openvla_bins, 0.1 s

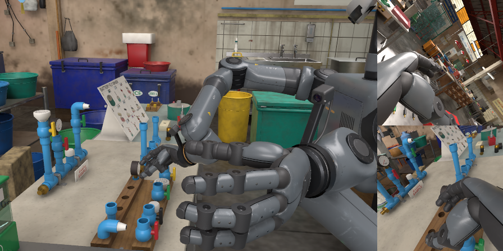R -125 126 943, -81 58 11, -8 -28 96, 53, tips 17 12 124, 27 82 125, 6 81 124, -13 40 66. L 8 44 328, -100 -9 -1, 2 -30 96, 96, tips 17 13 122, 29 -106 123, 6 -107 125, -18 -107 121. Base. Camera 479, 2 -96 -29

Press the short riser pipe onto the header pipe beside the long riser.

123 136 113 128 128 128 142 128 128 128 128 128 128 128 128 128 128 128 128 128 128 128 128 128 128 255 128 128 128 128 128 128 128 128 128 128 128 128 128 128 128
